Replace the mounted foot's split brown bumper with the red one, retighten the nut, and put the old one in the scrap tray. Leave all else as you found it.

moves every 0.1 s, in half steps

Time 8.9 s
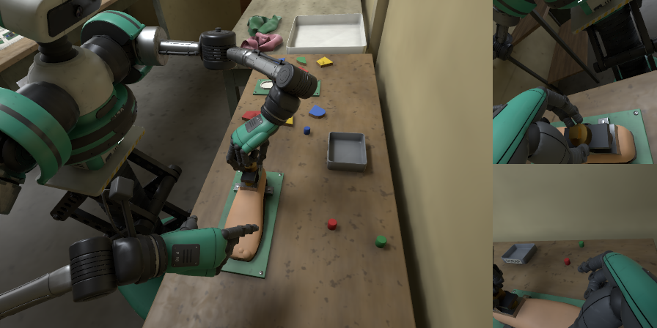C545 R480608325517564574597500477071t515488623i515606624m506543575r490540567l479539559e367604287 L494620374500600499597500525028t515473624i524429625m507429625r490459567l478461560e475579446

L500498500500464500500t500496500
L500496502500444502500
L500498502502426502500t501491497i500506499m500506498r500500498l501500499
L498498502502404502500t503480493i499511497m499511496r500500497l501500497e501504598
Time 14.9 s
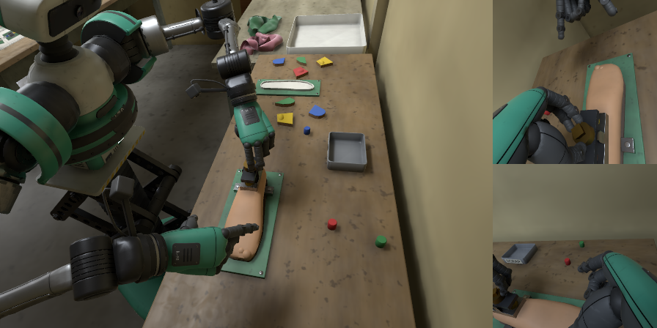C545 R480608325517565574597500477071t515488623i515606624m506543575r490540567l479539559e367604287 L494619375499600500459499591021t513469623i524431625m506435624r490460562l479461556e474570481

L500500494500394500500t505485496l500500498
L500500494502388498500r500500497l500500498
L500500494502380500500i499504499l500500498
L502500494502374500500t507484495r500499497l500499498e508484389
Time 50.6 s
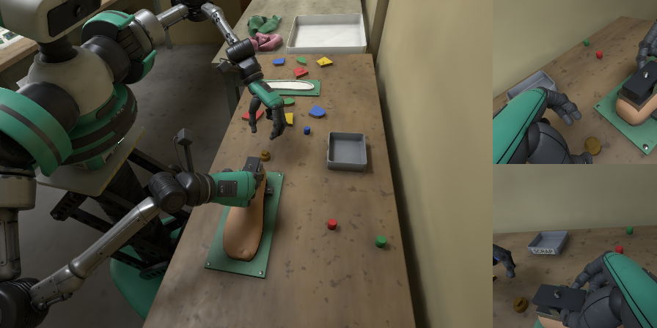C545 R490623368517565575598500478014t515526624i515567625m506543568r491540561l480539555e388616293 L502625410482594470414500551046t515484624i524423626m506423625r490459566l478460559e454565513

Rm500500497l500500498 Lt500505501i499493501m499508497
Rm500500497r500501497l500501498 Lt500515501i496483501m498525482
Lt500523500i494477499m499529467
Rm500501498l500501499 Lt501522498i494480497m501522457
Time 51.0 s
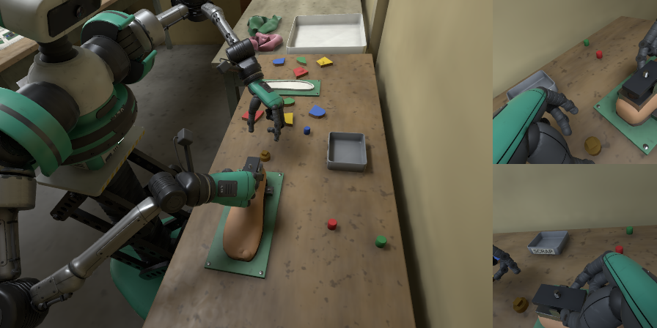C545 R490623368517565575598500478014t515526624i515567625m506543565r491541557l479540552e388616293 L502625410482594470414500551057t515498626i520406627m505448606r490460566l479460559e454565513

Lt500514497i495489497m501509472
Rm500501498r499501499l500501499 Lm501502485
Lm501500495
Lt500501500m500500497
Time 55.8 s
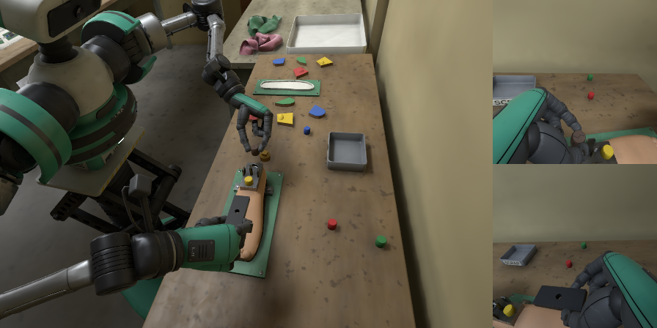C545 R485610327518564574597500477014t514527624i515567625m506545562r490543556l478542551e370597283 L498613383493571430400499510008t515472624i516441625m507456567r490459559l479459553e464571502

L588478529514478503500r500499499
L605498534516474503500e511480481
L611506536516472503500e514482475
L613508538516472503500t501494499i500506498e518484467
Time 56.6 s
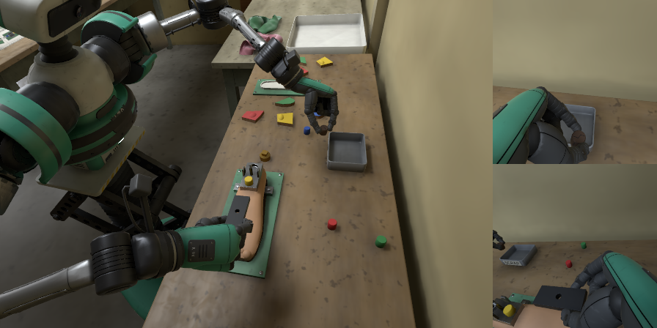C545 R485610327518565574597500477014t514527624i515567625m506545562r490543556l478542551e370597284 L544616398513586450404497471008t516471624i516442625m507455564r490458557l478458552e470565490

L592548529516470503500
L576556522516474503500t501487497i502512496
L551552516512480501500
L531536510508488499500
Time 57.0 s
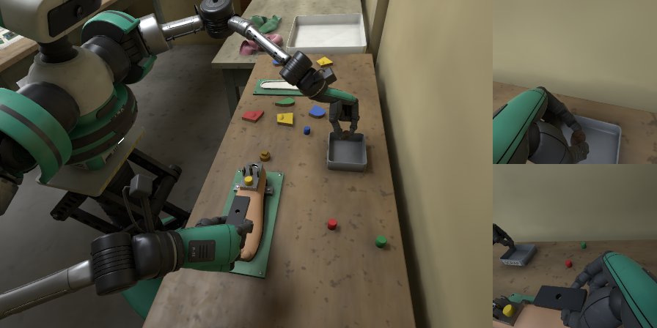C545 R485611327517565574597500477014t514527624i515567625m506545562r490543556l478542551e370597284 L558626403518590461410499456007t516471624i516441625m507455563r490457556l478458551e474568478

L514518505504494500500t501489497i502511496
Lt501493499i501508498
L498500500500498498500t501496499i501505499m500500501
Lr500500501l500501501
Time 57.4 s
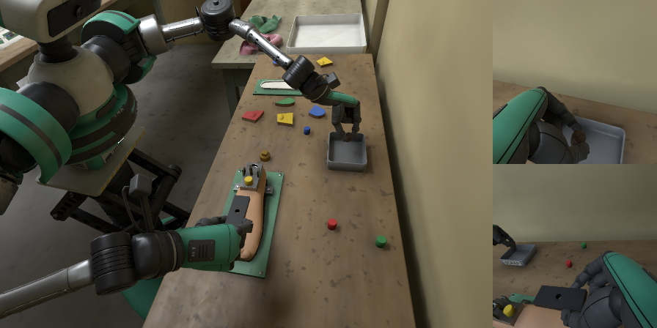C545 R485610327518565574597500477014t514527624i515567625m506545562r490543556l478542551e370597284 L559627404519591462411500454008t516471624i516441626m507455563r490457556l478458551e475569476

Lm500500502r500501502
L500506500t500495499
L498524502
L496540502
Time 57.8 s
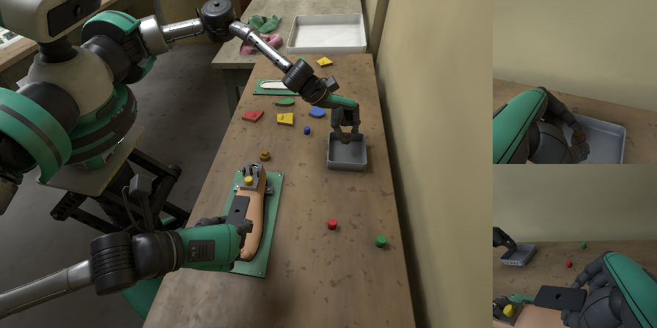C545 R485610327518564574597500477014t514527624i515567625m506545562r490543556l478542551e370597284 L559631404519591462411500454009t516472624i516441626m507455565r490458558l478459552e475570476

L496546502
L498542500e502512494
L500538500
L500528500t500496499i500504499m500500501l501500501
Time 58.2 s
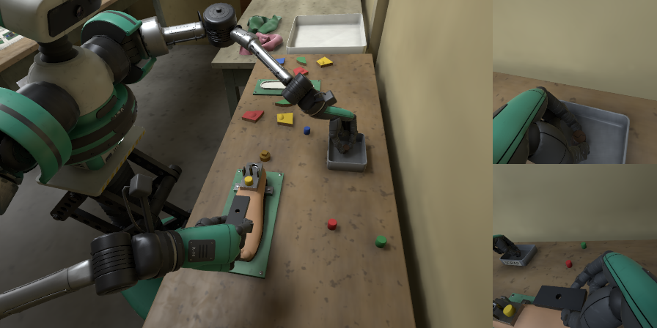C545 R485610327518564574597500477014t514527624i515567625m506545562r490543556l478542551e370597284 L559639404519591462411500454009t516472624i516441626m507455565r490458558l478459552e475573475

L498516500t500499500i500501500m500500501l500500501
Lt500501500i500499500m500500499l500500499
Lt500502500i500499500m500500499l500500499
Rt505533487i506467485 Lt500502500i500498500
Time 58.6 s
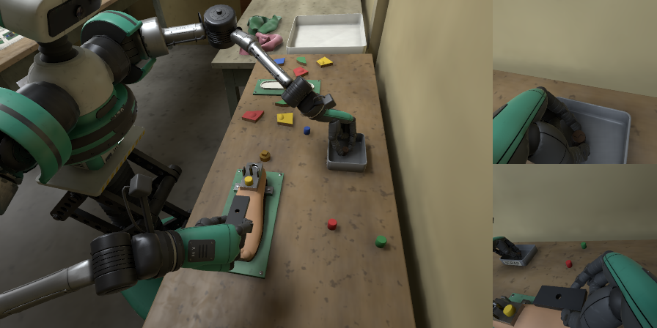C545 R485610327518565574597500477014t514527624i515567625m506545562r490543556l478542551e370597284 L559641404519591462411500454011t516473624i516439626m507455565r490458558l478459552e475574475

Lt500503500i500497500
Lt500505500i500491500m500500502r500500502l500500502
L500498500t499503500i499492500m500501505r500501505l500500503
Lt499500500m500500504l501501503
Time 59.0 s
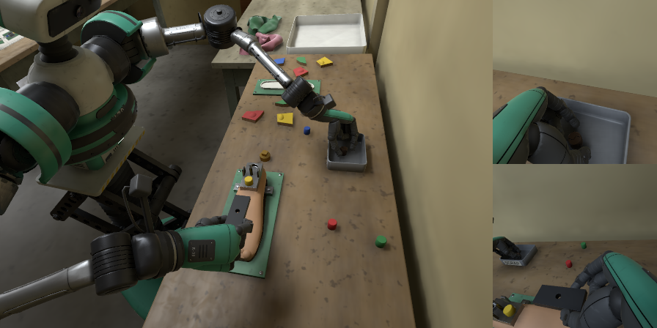C545 R485610327518564574597500477014t515527624i515567625m506545562r490543556l478542551e370597284 L559641404519591462411500454019t515477624i516431626m507456568r490459562l478459554e475574475

Lm499500506r500501504l501500502
Lm499501505r500501503l501502503
Lr500500502l501501504
Li500501499m500500502r500500502
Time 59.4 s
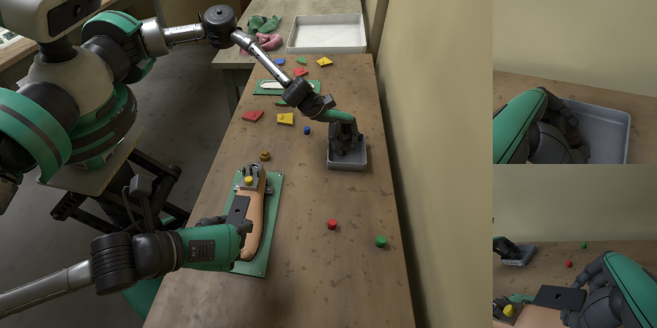C545 R485610327518564574597500477014t515527624i515567625m506545562r490543556l478542551e370597284 L559641404519591462411500454017t515476624i515430626m506457573r490460565l479461558e475574475

hold
hold
hold
L500480500t500501500i500499500
L500456500
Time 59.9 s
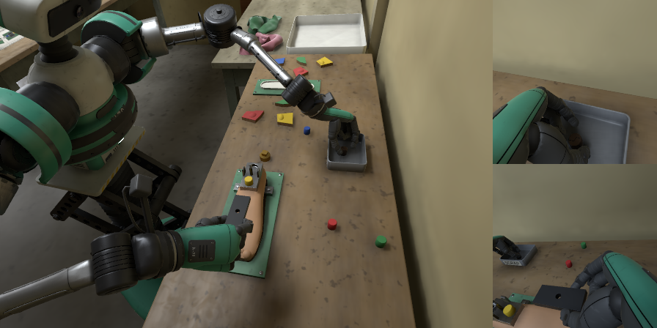C545 R485611327517564574597500477014t515527624i515567625m506545562r490543556l478542551e370597284 L559638404520590462411500454018t515476624i515430625m506456574r490460566l479461559e475574475

L498430498500502500500
L493422492498504500500e497464508
L481432463492508499500
L469454428488514497500
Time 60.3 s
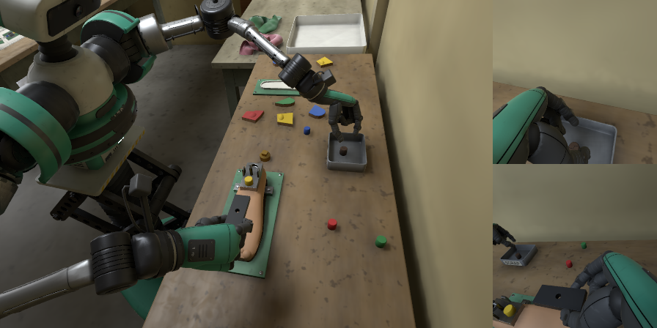C545 R485610328517565574597500477014t515527624i515567625m506545562r490543556l478542551e370597284 L556624399519589458409499458019t515477624i515430625m506456574r490460566l479461559e475568477

L459480403484520497500
L454492393482522495500e506506471
L452500391482524495500e506508467
L452500391480522496500e507514461
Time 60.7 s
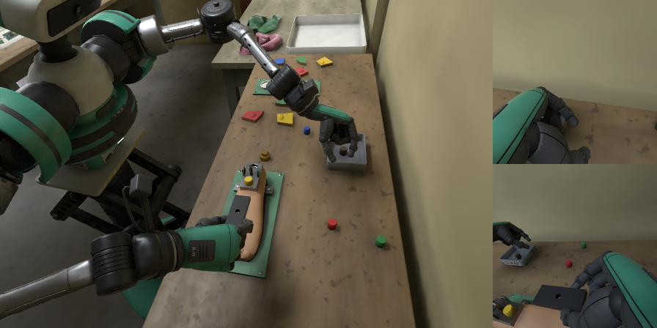C545 R485610327517564574597500477014t515527624i515567625m506545562r490543556l478542551e370597284 L547622376513583445404498473019t515477624i515430625m506456574r490460566l479461559e476569471

L454502393480522496500e505518462
L456506397479522494500e505524460
L463522410479522494500e502534468
L471542430480522496500e500546474
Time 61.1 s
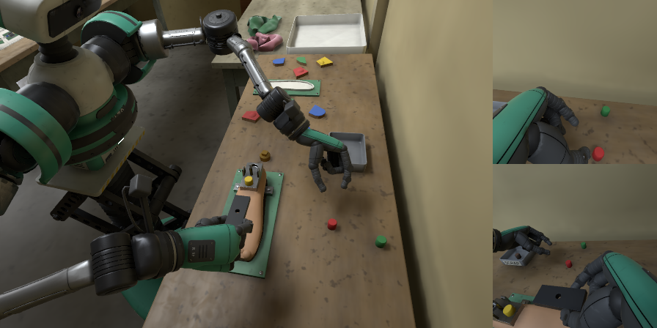C545 R485610327518564574597500477014t515527624i515567625m506545562r490543556l478542551e370597283 L538626356506574433401499489019t515477624i515430625m506456574r490460566l479461559e477574463

L485548463484518495500e499544488
L497546490490510497500
L502530502496504498500
hold
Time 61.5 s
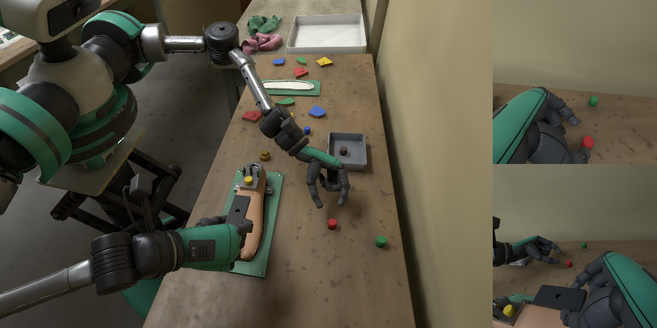C545 R485610327517565574597500477014t515527624i515567625m506545562r490543556l478542551e370597284 L537633352502570428400500497019t515477624i515430625m506456574r490460566l479461559e476581461

hold
hold
L504516494498500500500
L507532485
L504538480
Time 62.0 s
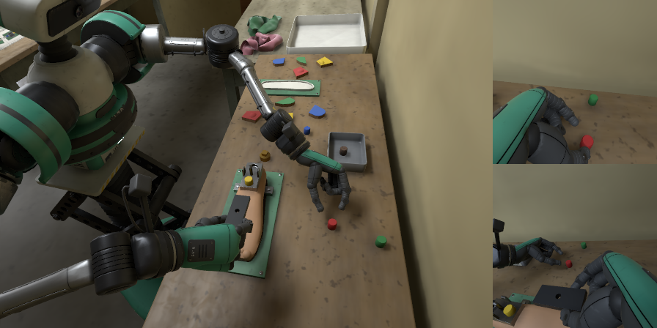C545 R485610327518565574597500477014t515527624i515567625m506545562r490543556l478542551e370597284 L537636351502569428400500497019t515477624i515430625m506456574r490460566l479461559e476584459

L502528478t500497500i499501500
L501524480t500494500i499504500
L501520484i500504500
L499512492t500495500i500504500
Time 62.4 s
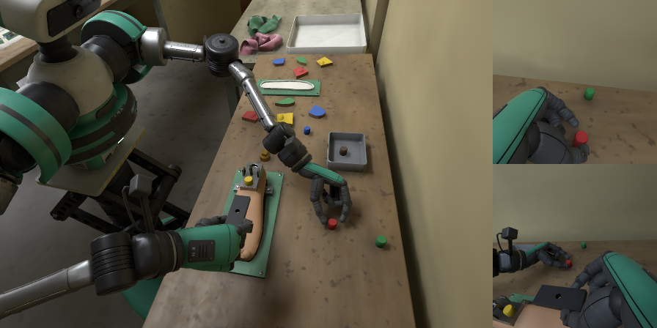C545 R485610327518565574597500477014t515527624i515567625m506545562r490543556l478542551e370597284 L538642347502569428400500497013t515472624i515432625m506456574r490460566l479461559e475587454

L500502496t500496500i500504500
Lt500496500i500504500
Lt500496500i500505500
Lt500498500i500503500
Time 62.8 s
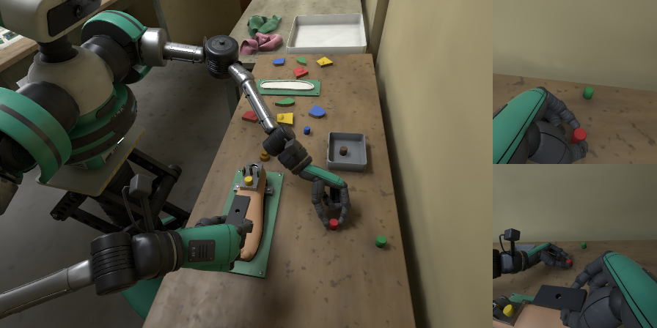C545 R485610327518565574597500477014t515527624i515567625m506545562r490543556l478542551e370597284 L538642346502569428400500497007t515468625i515436626m506456574r490460566l479461559e475588453

Lt500496499i500504499r500500499
Lt501491497i502509497m500500497r500500497l500500498
Lt501487496i502512496
L500496500m500500497r500500497l501500497
L498472500t501487496i502512497m500500497r500500497e504478504
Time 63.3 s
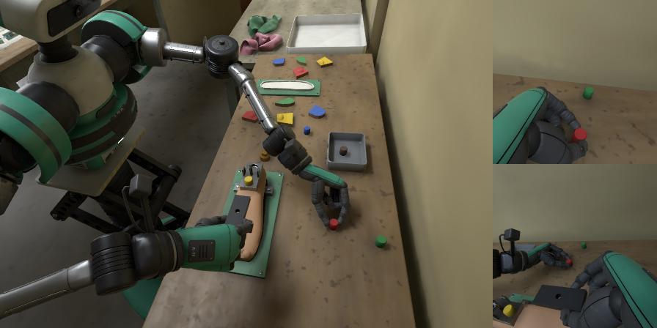C545 R485610327518564574597500477014t515527624i515567625m506545562r490543556l478542551e370597284 L538642346502569428400500497005t515467624i516437625m506456571r490460563l479461557e475588453

L498442500m500500497r500500497l501499497e507460510
L498410502m500500497r500500497e507446516
L492396507e507440519
L476394522500504500500i501512496m500500497r500499497l500500498e505438544
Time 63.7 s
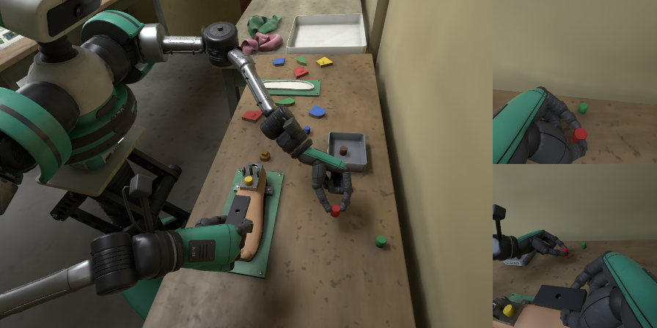C545 R485610327518564574597500477014t515527624i515567625m506545562r490543556l478542551e370597284 L537626347503569427400500496005t515467624i516437626m506456568r490460560l479460554e477578456

L453410542502508500500
L433438563502510500500m500500497r500499497l500500498
Rt503533487 L416468579500512500500e484478609
L408488587500514500500m500499498r499499499l500499499e476488612
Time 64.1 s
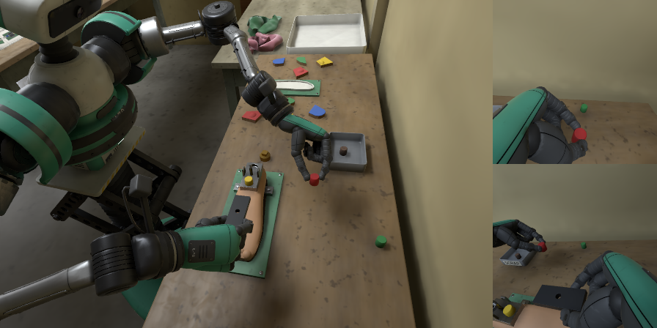C545 R485610327517564574597500477014t515527624i515567625m506545562r490543556l478542551e370597283 L525613358499569428400500502005t515467624i515437625m506456564r490459557l479460552e476570474

L406494587500514500500e468494611
L406500587500514500500e460498607
L408504583500514500500m500500499r500499499l500499499e455502596
L419518564502512500500e460510577
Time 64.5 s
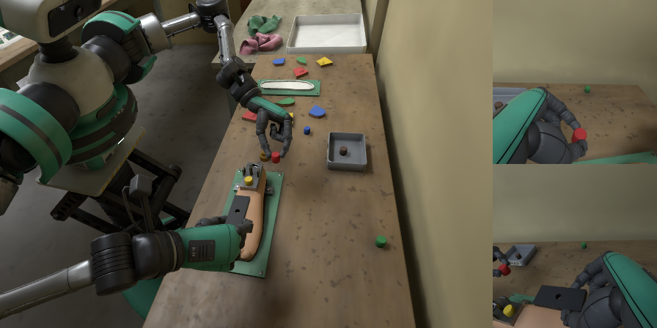C545 R485610327518564574597500477014t515527624i515567625m506545562r490543556l478542551e370597283 L505612375493569428401500510006t515467624i515437625m506455563r490458556l478459551e468569495

L433536545e470522552
L454546524500504500500e484524525
L471544510e493524513
L484528501
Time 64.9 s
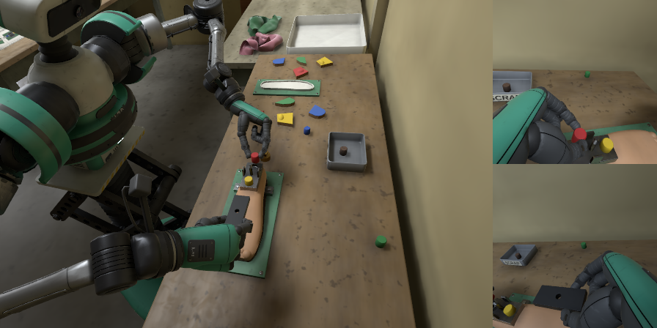C545 R485611327518564574597500477014t515527624i515567625m506545562r490543556l478542551e370597283 L495620382490569428401500514006t515467624i515437625m506455563r490457556l478458551e464574503

L494508500
hold
hold
L498506502500500502500
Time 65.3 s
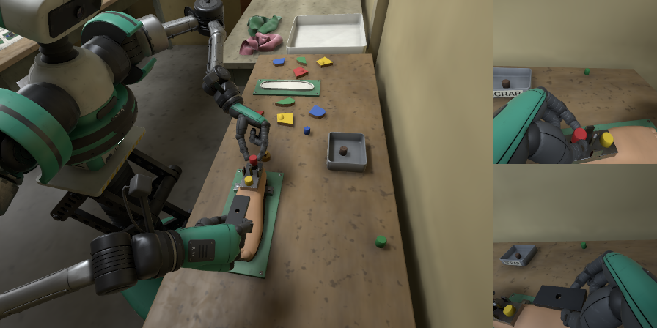C545 R485610327518565574597500477014t515527624i515567625m506545562r490543556l478542551e370597283 L494621382490569428401500514006t515467624i515437625m506455563r490457556l478458551e464574503

L496514504
L498516504
L500512502
L500510500
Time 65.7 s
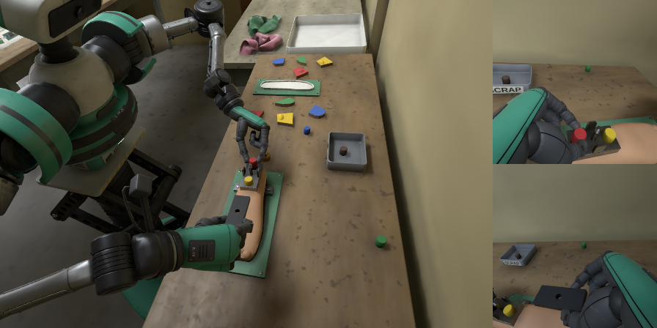C545 R485610327518565574597500477014t515527624i515567625m506545562r490543556l478542551e370597283 L493624382489569428401499514006t515467624i515437625m506455563r490457556l478458551e463576503

L498510500
L500510500
L500508500
L500508500
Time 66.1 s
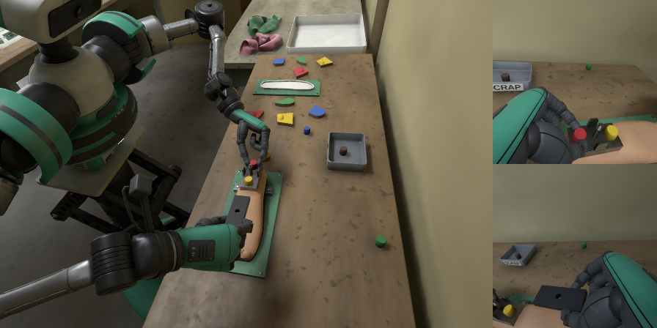C545 R485610327518565574597500477014t515527624i515567625m506545562r490543556l478542551e370597283 L493626382489569428401499514006t515467624i515437625m506455563r490457556l478458551e464577503

L500506500
hold
hold
Lt501494498i501506498
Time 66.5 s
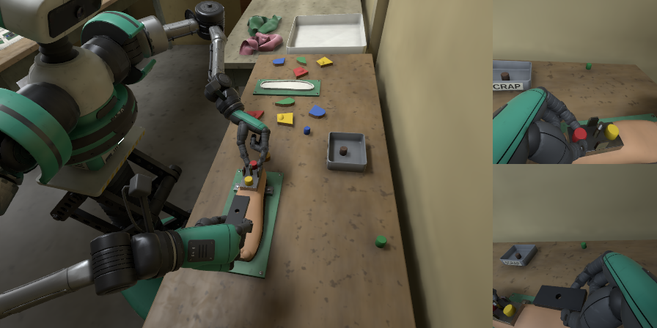C545 R485610327518565574597500477014t515527624i515567625m506545562r490543556l478542551e370597283 L493627382489569428401500514006t515467624i515437625m506455563r490457556l478458551e464578503

L500500500t499500500i500501500
Lt500501500i500499500
Lt500501500i500498500
Lt500502500i500498500
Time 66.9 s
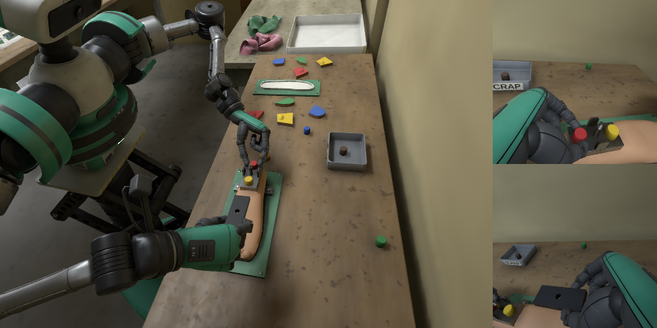C545 R485610327518564574597500477014t515527624i515567625m506545562r490543556l478542551e370597283 L493627382489569428401499514009t516469624i515435625m506455563r490457556l478458551e464578503

Lt500503500i500498500
Lt499510500i500492500m500501504r500500503l500501503
L498496502t499512500m500501506r500501504
L501476518m500500506r500502507l501502506
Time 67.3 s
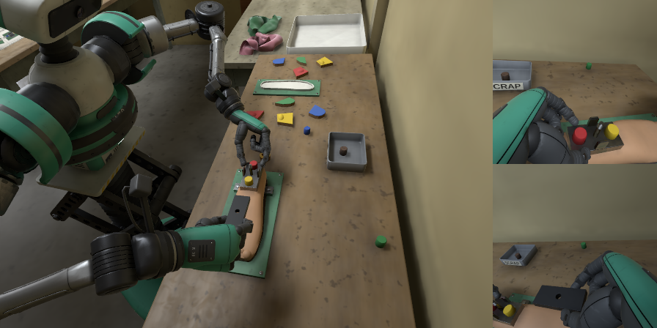C545 R485610327518564574597500477014t515527624i515567625m506545562r490543556l478542551e370597283 L493626382489569428401499514022t515479624i515428625m506456567r490458559l478459553e464578503

L505456534t500503500i500499500m500500506l500501503
L505448540t500499500m500500506r500500504
L503456536r500500502l500500502e472472530
L502472522r500500502e481480519
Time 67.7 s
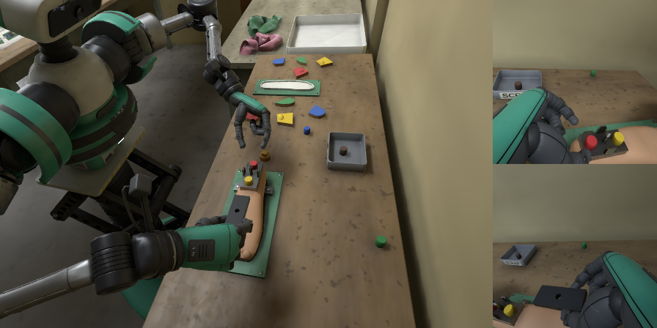C545 R485610328517564574597500477014t515527624i515567625m506545562r490543556l478542551e370597283 L494617390490569428401500514023t515479624i515427625m506456574r490459564l478460557e458573510

Lt500499500e493490509
Lr500500502l501500502
hold
hold
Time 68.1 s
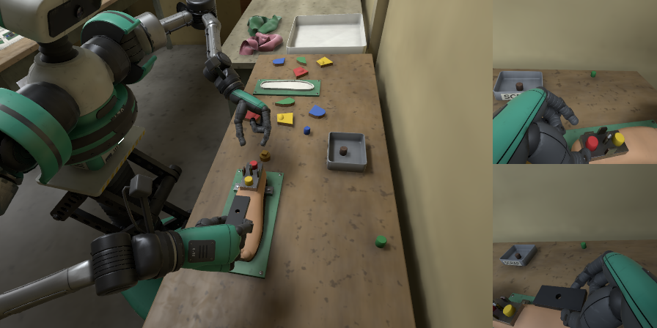C545 R485610327518564574597500477014t515527624i515567625m506545562r490543556l478542551e370597283 L495616390489569428401499514022t515479624i515427625m506456574r490459566l479460559e457571511

Lt500503501i500495501m500500505
Lt500514502i501485502m499497521
Lt500525500i504475500m498475542
Lt500528498i506477499m499446544
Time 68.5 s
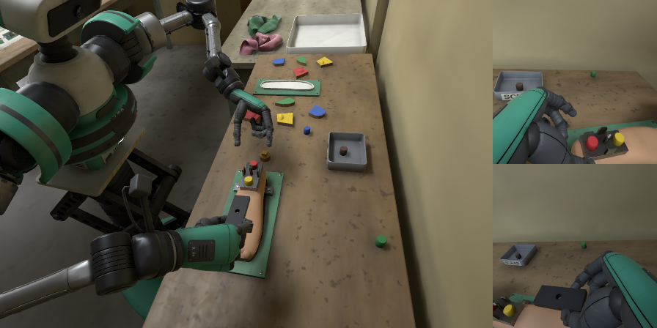C545 R485610327518564574597500477014t515527624i515567625m506545562r490543556l478542551e370597283 L494616390489569428401499514057t515497626i518407627m504444609r490459566l479460559e457571511

Lt500520497i507482497m501444527
Lm502465506
Lm501485499
hold
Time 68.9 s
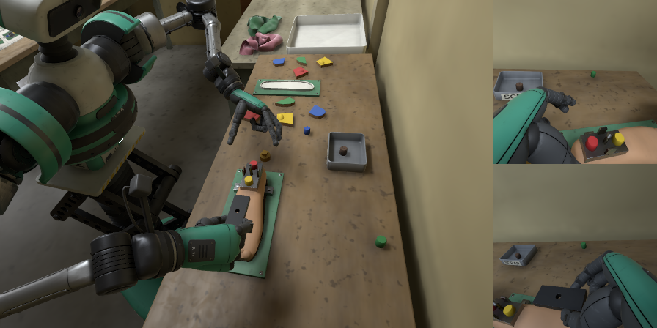C545 R485610327518565574597500477014t515527624i515567625m506545562r490543556l478542551e370597283 L494616390489569428401499514096t515512623i524394624m506396625r490459567l479460559e457571511

R500500504 L500500502502502500500t500498501i500503501m500504501
R504500526502500500500 L505502514512510495500t500492501i500508501m500512500
R508498552504498502500 L510502527523520488500t500489501i500512501m500512500
R510496581 L515506543537530481500t500487501i500512500m500511500
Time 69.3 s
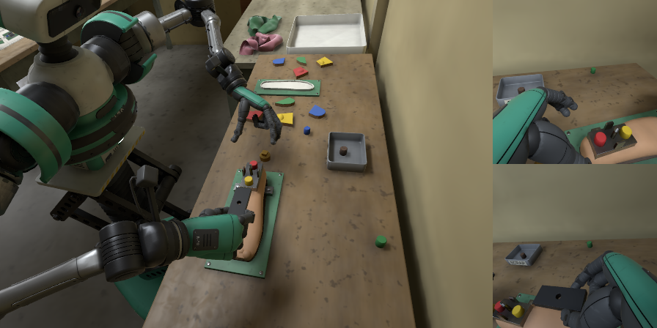C545 R486611334516563576598501478014t515527624i515567625m506545562r490543556l478542551e372596283 L496617394487577437403503523083t515504624i523405626m506407625r490459567l479460559e456569511

R512498601504498500500 L518512551548538476500i500511500m500512500
R514500611506496500500 L518522549554542474500i500511500m500512500e501462492
R514502611506496502500 L515532537556544474500t500497498i500512500m500512500e514466479
R513508597 L514546523554542474500t500492499i500510500m500505500e524474468
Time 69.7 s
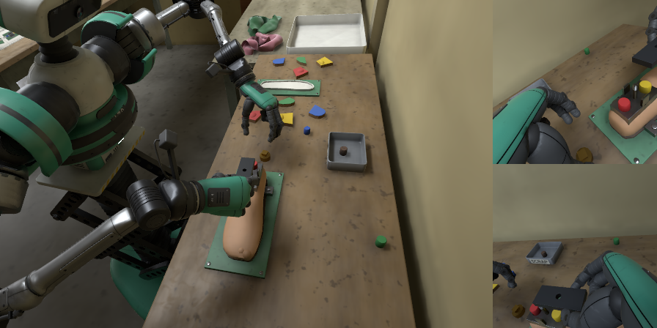C545 R489611357514561578598502480014t515527624i515567625m506545562r490543556l478542551e383604285 L500623405490596474415505552059t515495624i523420626m506422625r490459567l479460559e456562510

R512518579502500500500 L511552511548540476500t500490500i500505500m500504500e529480460
R508526558 L506544506539530481500t500499500i500501500m500501500
R505526538 L504530502525520486500t500496500i500504499m500504499r500500499
R501514518 L500516500514510493500t500499500i500501500m501500500
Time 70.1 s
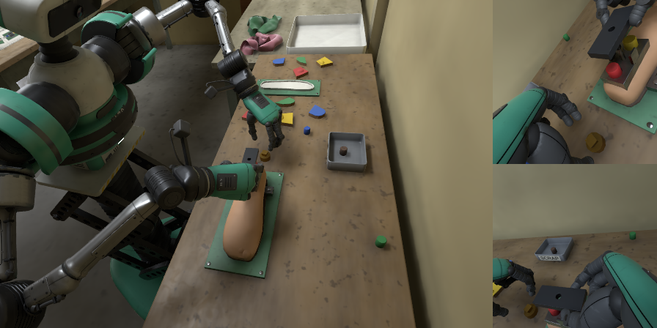C545 R490616367514561578598502480014t514527624i515567625m506545562r490543556l478542551e390612290 L502632407499600499427500568049t515488624i523425625m506425625r490459566l479460559e461559503

Lt500495500
Lt500498500i500500501m500500501
Lt501491499i500504499m500504499r500500499l500500499
R500500500 Lt500498500i500500499m499500500r500501500l500501500
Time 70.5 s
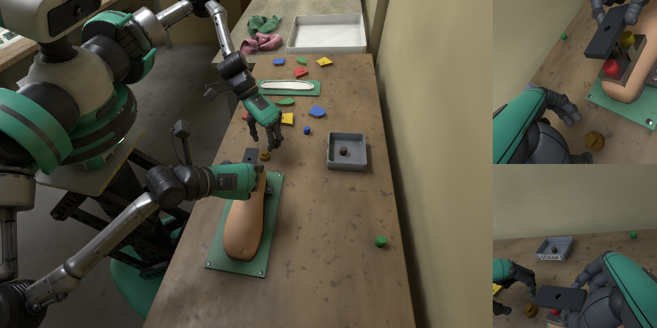C545 R490616368515561578598502480014t514527624i515567625m506545562r490543556l478542551e390612291 L501632407499600500427500568041t515482624i523426625m506426625r490459565l479460559e462559502

Lt500499500i500498500m500498500r500500501
R500502500502498500500 L500508500500500498500r500500501l500500501
R498506500 L498526500m500499500
R498512498 L498540498
